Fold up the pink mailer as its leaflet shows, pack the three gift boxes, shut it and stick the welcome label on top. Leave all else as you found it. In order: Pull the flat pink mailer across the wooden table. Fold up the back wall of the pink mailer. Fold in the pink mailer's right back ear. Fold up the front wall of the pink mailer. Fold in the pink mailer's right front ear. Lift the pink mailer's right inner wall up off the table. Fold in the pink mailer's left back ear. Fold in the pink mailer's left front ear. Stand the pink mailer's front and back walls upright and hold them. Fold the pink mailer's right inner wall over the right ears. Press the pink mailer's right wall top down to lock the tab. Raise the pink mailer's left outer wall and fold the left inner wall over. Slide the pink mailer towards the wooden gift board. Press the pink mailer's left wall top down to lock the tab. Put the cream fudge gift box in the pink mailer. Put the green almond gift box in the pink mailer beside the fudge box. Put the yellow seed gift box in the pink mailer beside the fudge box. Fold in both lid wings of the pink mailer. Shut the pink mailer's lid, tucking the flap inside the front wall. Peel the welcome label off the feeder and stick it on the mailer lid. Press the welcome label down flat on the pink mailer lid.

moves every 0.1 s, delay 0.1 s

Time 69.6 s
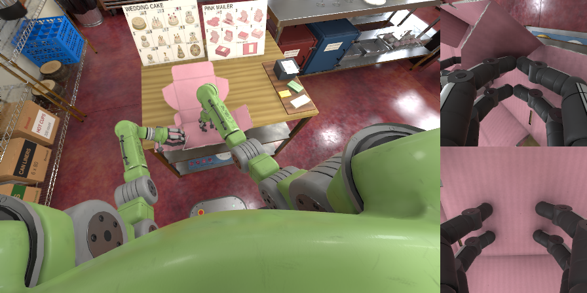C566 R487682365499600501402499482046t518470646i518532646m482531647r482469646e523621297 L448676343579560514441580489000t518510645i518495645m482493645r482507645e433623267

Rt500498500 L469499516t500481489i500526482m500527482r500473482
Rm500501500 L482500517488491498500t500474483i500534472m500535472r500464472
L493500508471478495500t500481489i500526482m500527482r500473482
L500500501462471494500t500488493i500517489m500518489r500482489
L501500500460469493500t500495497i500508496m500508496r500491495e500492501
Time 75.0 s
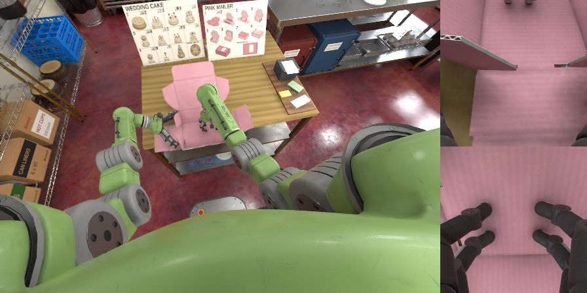C566 R487682365499600501402499482046t518469647i518531647m482531647r482469647e523621297 L442681360578561511514500401126t518601627i518398629m482399631r482600630e423610290

L514500502
Rm500501499r500503500 L509500497500501500500m500496496
Ri500502501 L504501490500502500500
Rm500501500 L501501487500503500500
L501501486500504500500
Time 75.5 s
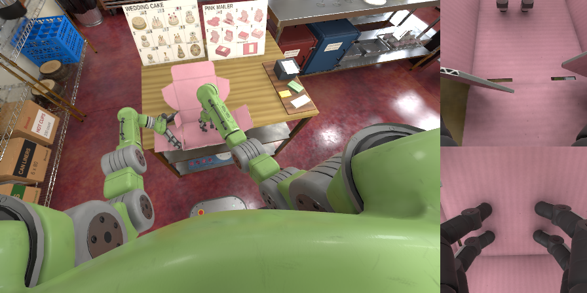C566 R487682365499600501402499482046t518469647i518531646m482531646r482469646e523620297 L447681358578561510513500401126t518601627i518397628m482398630r482600630e426612288

Rt500499500m500500501 L501501487501504500500
Ri500501502m500499500 L501503488503503501500i500501501
L502506489506502501500
L503509490508500501500
Rr500503501 L507507494506494501500
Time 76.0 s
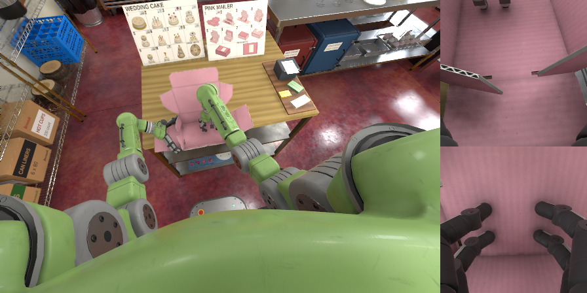C566 R487682365499600501402499482046t518469646i518531646m482531646r482469646e523621297 L447682352578562511508507401126t518601627i518396627m482398629r482600630e428614282

L511503497501490500500t500497502m500503501r500497502
L509496500494493499500t500491507m500510505r500494503
L505491502490498498500t500489509i500502502m500512506r500494503
L501492503492500498500t500501500r500494503
L500495504t501501499i500505504m500492494r500498501
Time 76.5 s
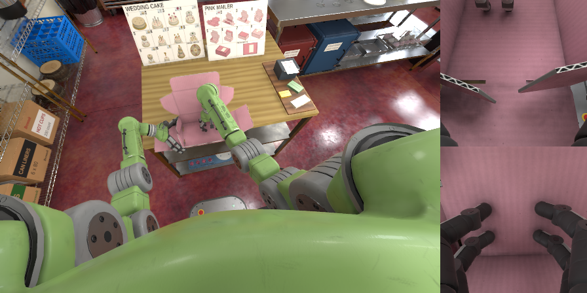C565 R487682365499600501402500482046t518469646i518531646m482531646r482469646e523621297 L449681351577562516518502402126t518593634i518395626m482409636r482593634e431617275

L499497503t501499500i500510507m500495497r500495503
L499497502t500493504i500511508m500502502r500491505
L498497502t500492505i500510507m500507505r500489506
L498498502t500492505i500509506m500509505r500490505
L499499502m500507504r500493503
